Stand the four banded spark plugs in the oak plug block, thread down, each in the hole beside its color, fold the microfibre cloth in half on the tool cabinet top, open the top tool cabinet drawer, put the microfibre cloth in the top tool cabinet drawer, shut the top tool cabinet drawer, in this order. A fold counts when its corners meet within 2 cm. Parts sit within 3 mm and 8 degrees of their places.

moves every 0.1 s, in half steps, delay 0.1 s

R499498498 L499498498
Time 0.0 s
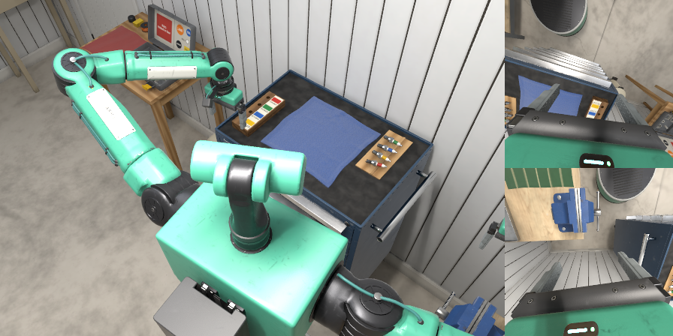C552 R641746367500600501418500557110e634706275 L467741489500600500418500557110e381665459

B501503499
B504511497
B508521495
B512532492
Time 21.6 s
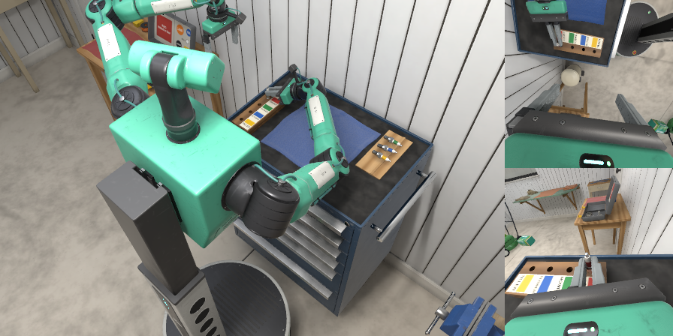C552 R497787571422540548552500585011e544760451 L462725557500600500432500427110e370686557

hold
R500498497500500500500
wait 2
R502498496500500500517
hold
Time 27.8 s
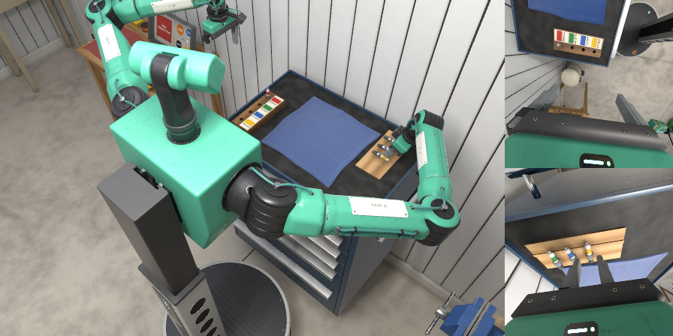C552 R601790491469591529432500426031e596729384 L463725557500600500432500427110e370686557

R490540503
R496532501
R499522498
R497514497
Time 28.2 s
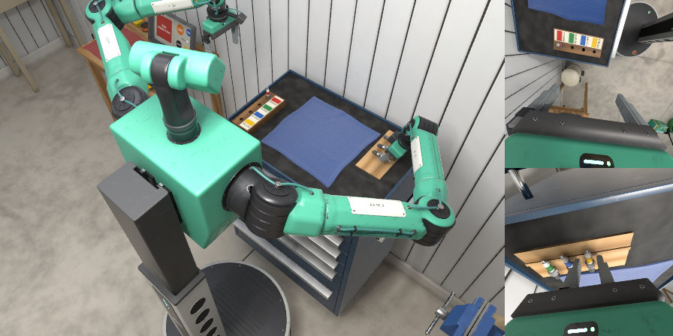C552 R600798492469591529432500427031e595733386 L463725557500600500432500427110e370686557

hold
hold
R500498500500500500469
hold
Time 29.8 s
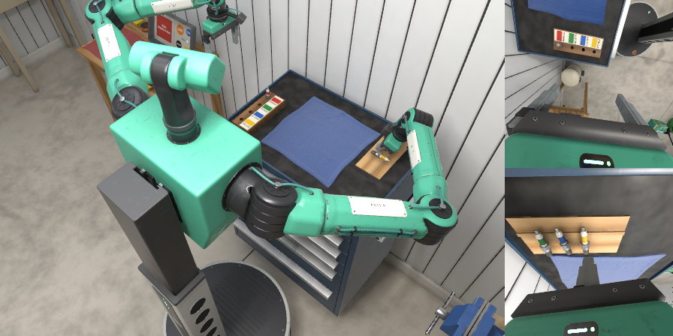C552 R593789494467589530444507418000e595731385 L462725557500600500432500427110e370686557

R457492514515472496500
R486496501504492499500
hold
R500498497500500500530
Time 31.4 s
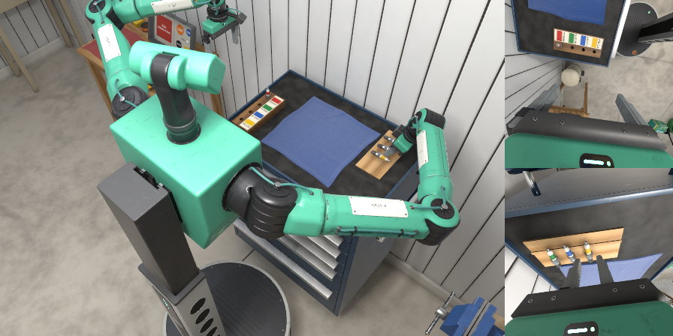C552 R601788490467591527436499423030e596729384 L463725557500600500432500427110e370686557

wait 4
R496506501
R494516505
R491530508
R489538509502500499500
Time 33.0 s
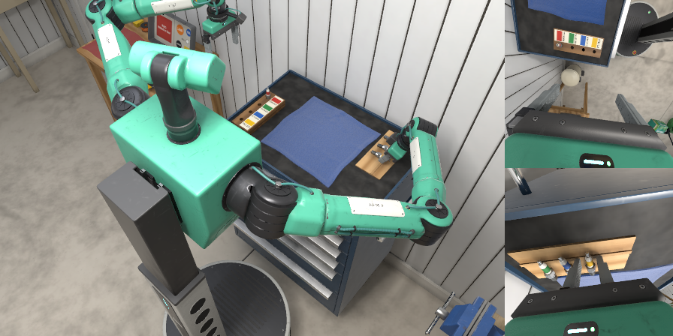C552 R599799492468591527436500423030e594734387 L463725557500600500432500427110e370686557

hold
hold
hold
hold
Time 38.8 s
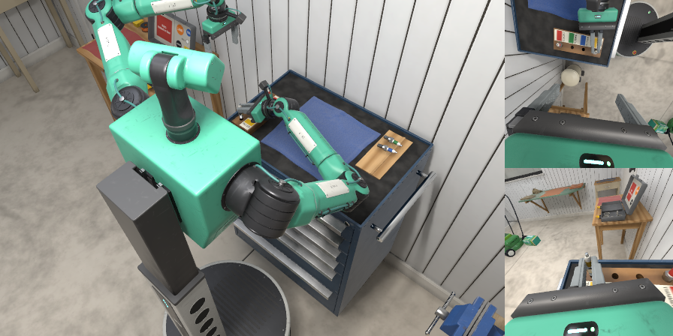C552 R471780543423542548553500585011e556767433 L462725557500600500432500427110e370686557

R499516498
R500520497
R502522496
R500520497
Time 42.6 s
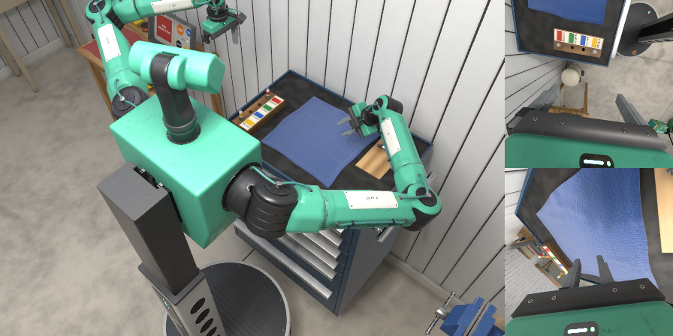C552 R563782513447577535536558427031e592738399 L462725557500600500432500427110e370687557

R594508469459554507500
R594510469461556506500
R594510469463556505500
R591512469464556506500
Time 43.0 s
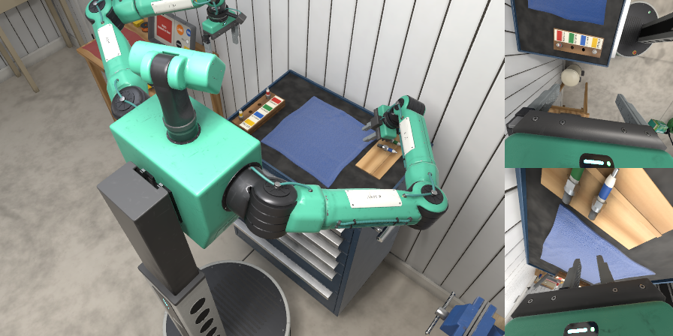C552 R585785506455584530494531405031e594732397 L462725557500600500432500427110e370686557

R586510473467554504500
R575508475471548503500
R559504480478538502500
R540504485486526501500
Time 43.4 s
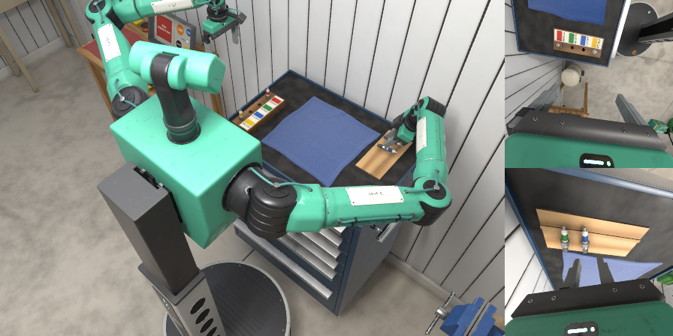C552 R603787501462589525456507410031e595729398 L463725557500600500432500427110e370686557

R521502491492514499500
R508500494497506500500
R500498497
hold
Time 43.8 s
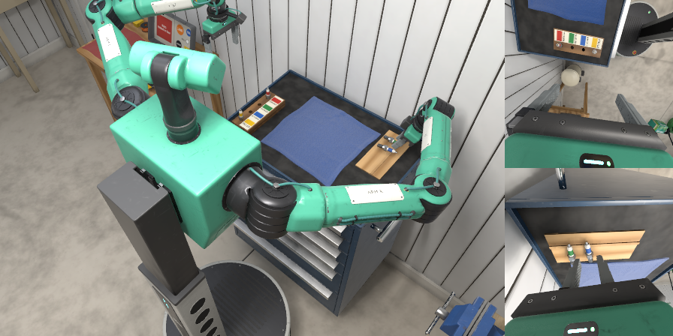C552 R609788499465591523445500417031e595728398 L463725557500600500432500427110e370686557

hold
hold
hold
R497498500
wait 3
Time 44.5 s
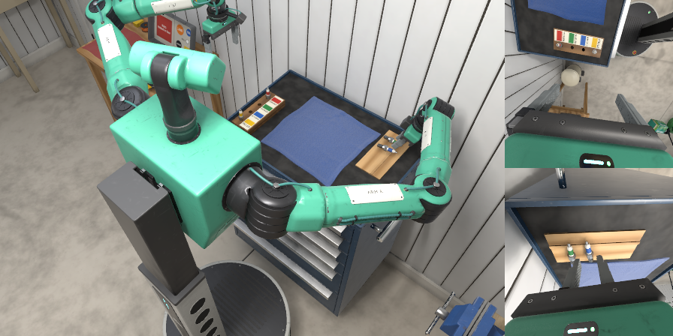C552 R609788499465591523445500417031e595728399 L462725557500600500432500427110e370687557

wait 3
R494506499
R491516502
R488530505
R487538506
R490536503499502498500
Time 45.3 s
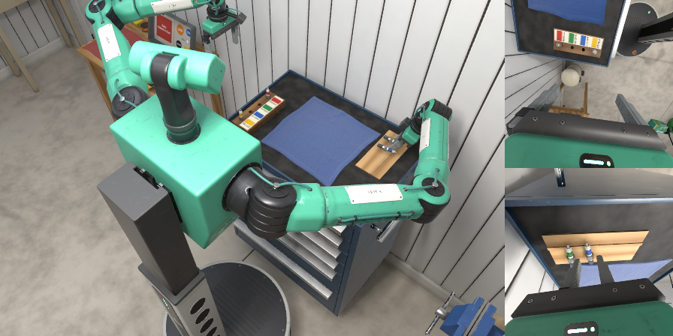C552 R608791500465591523445500417031e594729399 L462725557500600500432500427110e370686557

R496530501
R497520497
R497514497
hold
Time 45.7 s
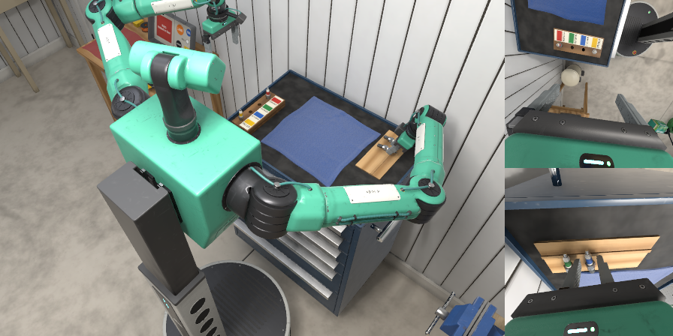C552 R607798501465591523444500417031e593732401 L462725557500600500432500427110e370687557

hold
R499498498
R499498498500500500469
hold
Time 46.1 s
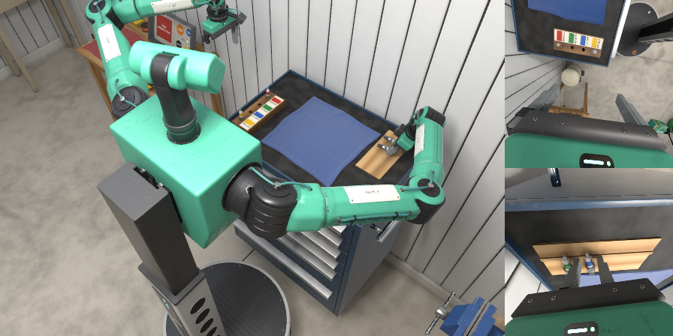C552 R607799501465591523444500417031e593733401 L462725557500600500432500427110e370686557

hold
hold
hold
hold
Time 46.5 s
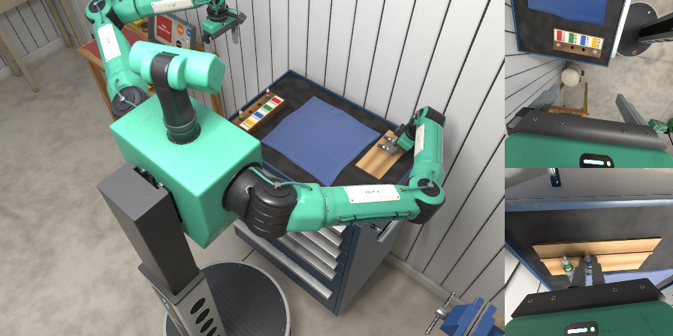C552 R607799501465591523444500417011e593733401 L462725557500600500432500427110e370687557

R499490496
R497480497
R494466499503496500500
R487456503506490501500
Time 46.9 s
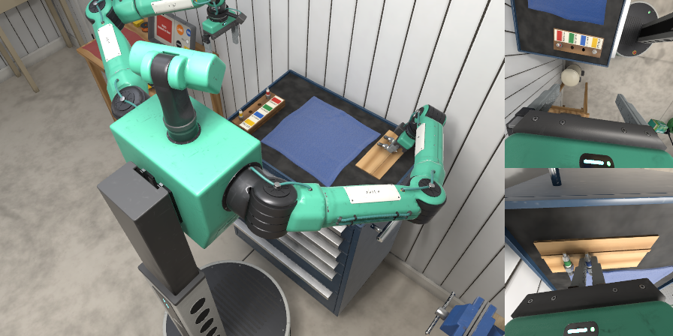C552 R606797501465591523444500417011e593732400 L463725557500600500432500427110e370687557

R469454510512480498500
R451458519517470499500
R431468526524458498500
R416476533532448497500
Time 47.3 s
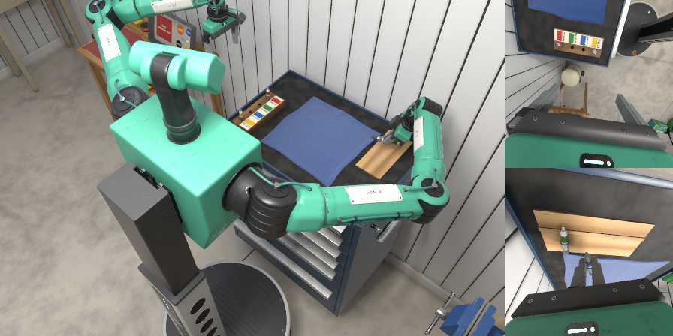C552 R599788504462589526460509409011e594730399 L462725557500600500432500427110e370687557

R410482535535444495500e493514514
R407484535537442495500e491516518
R407484535539444494500
R406486536541446493500
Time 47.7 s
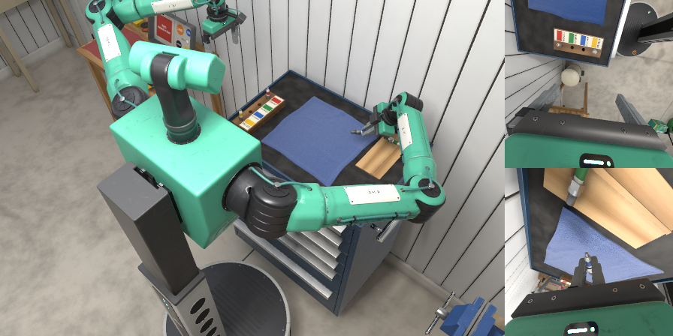C552 R580785511454584530499534406011e593732401 L462725557500600500432500427110e370687557

R406486536542446491500
R407486535543446493500
R407484535545448492500
R409488534545450489500
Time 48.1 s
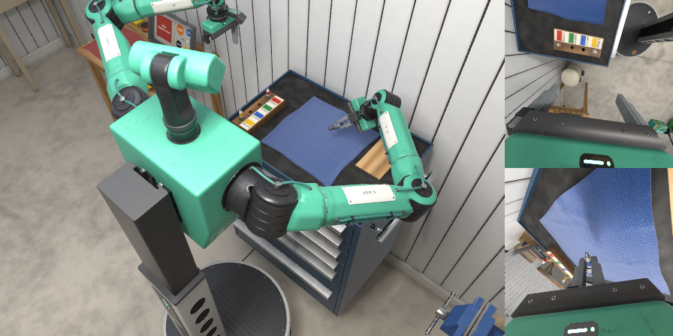C552 R561782520446577535536559428011e590738405 L462725557500600500432500427110e370686557

R409486534547452488500
R409488534548454489500
R409488534548454489500
R410488535550454488500
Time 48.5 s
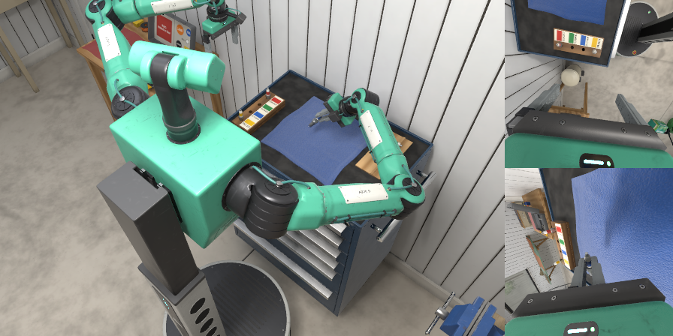C552 R541780527439569540561572468011e586744411 L462725557500600500432500427110e370686557

R410488535551456487500
R409490534553458485500
R409488534554460484500
R409488534554460484500
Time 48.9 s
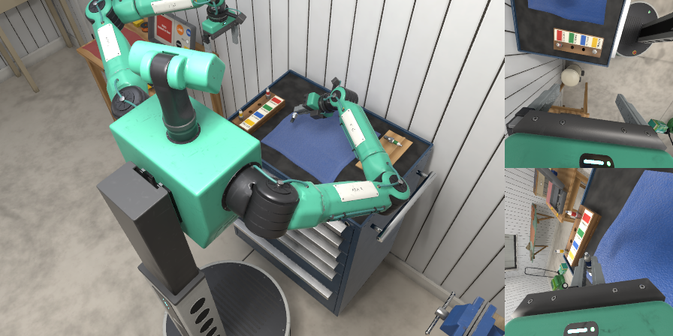C552 R522778535433560543572568516011e579751419 L462725557500600500432500427110e370686557

R409490534554462484500
R410492532555464486500
R409492534557466484500
R411490534557468481500
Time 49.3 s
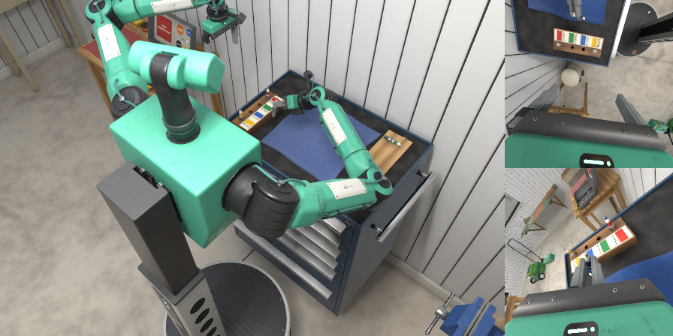C552 R503777543427551546568544559011e570757427 L462725557500600500432500427110e370686557

R414494531554472484500
R423500527548474486500
R438506522540480488500
R454506517526488491500
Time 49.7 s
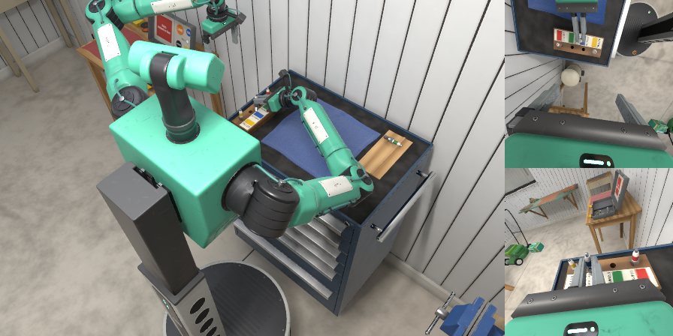C552 R485776550423542547556510582011e559763435 L462725557500600500432500427110e370686557

R472508507515494496500
R487508503
hold
hold
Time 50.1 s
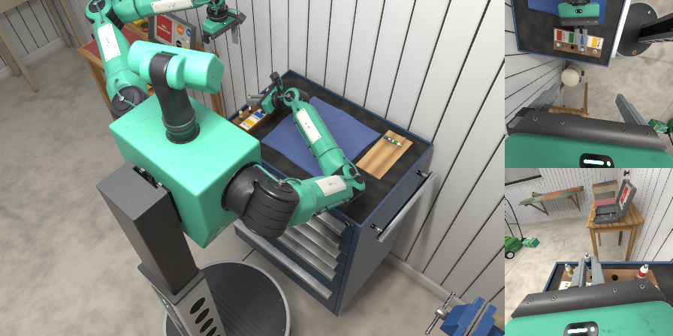C552 R480778553422540548553501585011e554766437 L462725557500600500432500427110e370686557

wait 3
R501496494
R501496494502500499500
R502498496
hold
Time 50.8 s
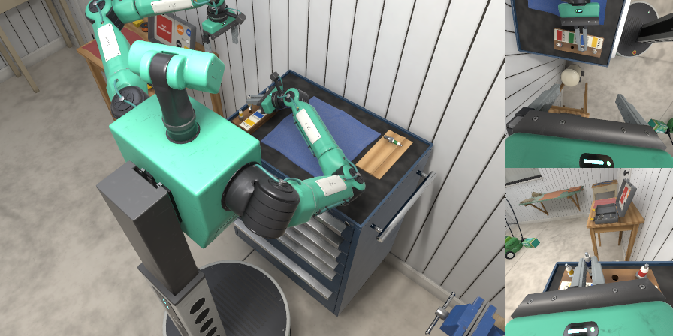C552 R480778552422540548553501585011e554766437 L462725557500600500432500427110e370686557

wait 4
R499500496
R499504496
R499510498
R499514498499500498500
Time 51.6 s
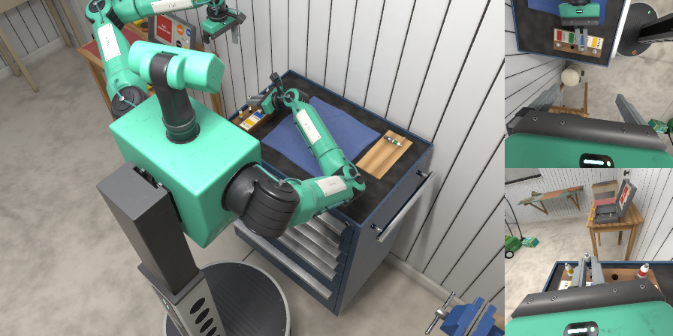C552 R480779552422540548553500585011e554766437 L462725557500600500432500427110e370686557

R497516497
R499518496
R500522497
R500522497
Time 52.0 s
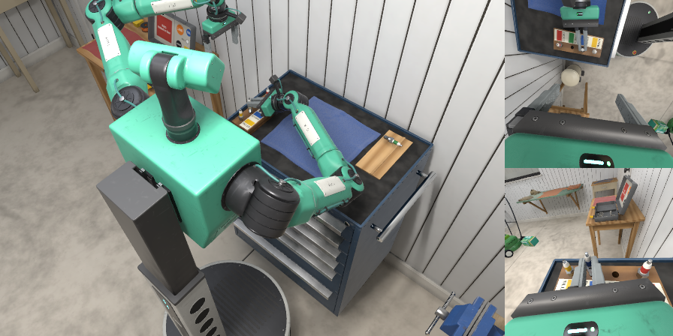C552 R480783552422541548553500585011e553767437 L462725557500600500432500427110e370686557

R500518497
R500514497
hold
R499500496
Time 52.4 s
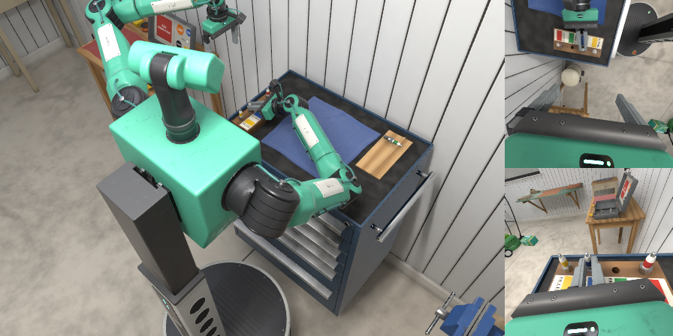C552 R480787553422541548553500585011e551769436 L462725557500600500432500427110e370686557

hold
hold
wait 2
R500498497500498500517
hold
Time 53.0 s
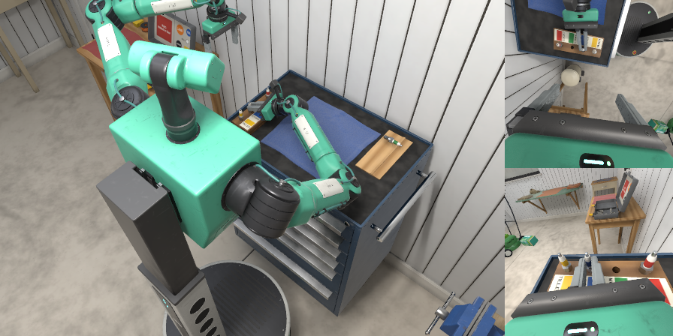C552 R480787552422541548553500585011e551769436 L462725557500600500432500427110e370686557

R500498497
hold
R503496495
R508492491
R515484487
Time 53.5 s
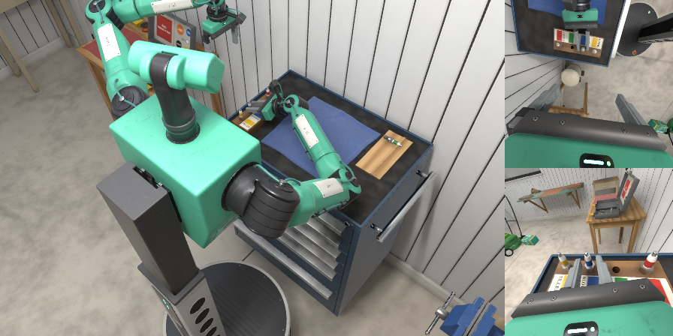C552 R480788552422541547552500585028e551769436 L462725557500600500432500427110e370686557

R526472481
R539464475498502501503
R553458470490506503500
R563460466479512507500
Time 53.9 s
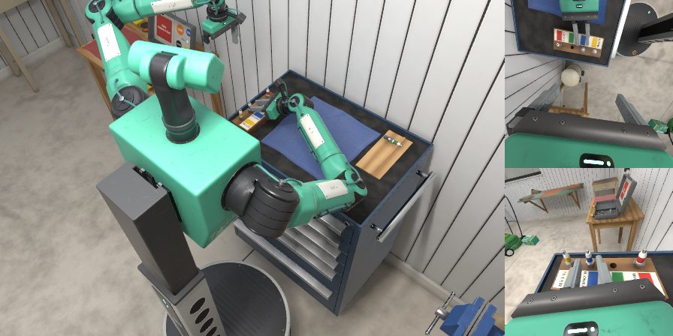C552 R486783549422541548553501585031e556768433 L462725557500600500432500427110e370686557

R573470469468518511500
R580484468456524516500
R586494469447530518500
R588500469443534519500
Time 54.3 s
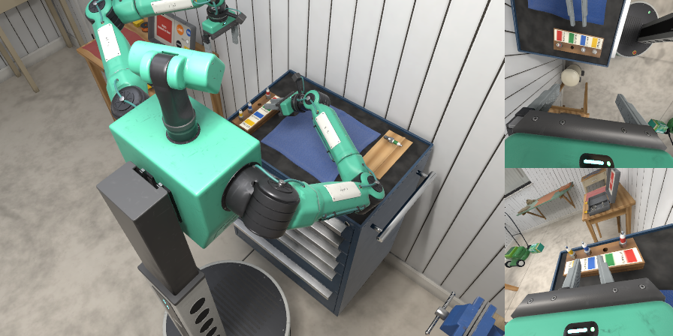C552 R500777543425546548562523575031e567762427 L462725557500600500432500427110e370686557

R591504469443536519500
R591504469446538519500
R590504470446540519500
R588504469447542518500
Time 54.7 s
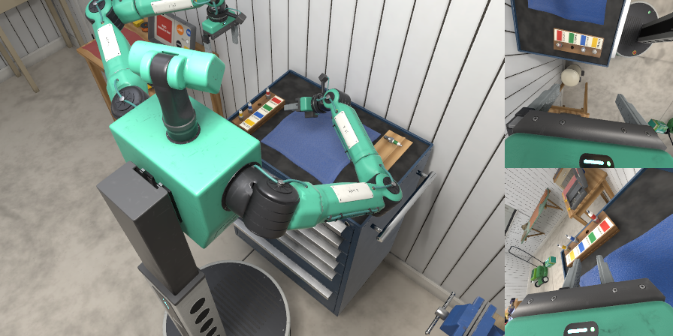C552 R520778537431555546572557540031e576755420 L462725557500600500432500427110e370686557

R590504468447544518500
R591504469449546516500
R591506469449546516500
R591506469450546515500
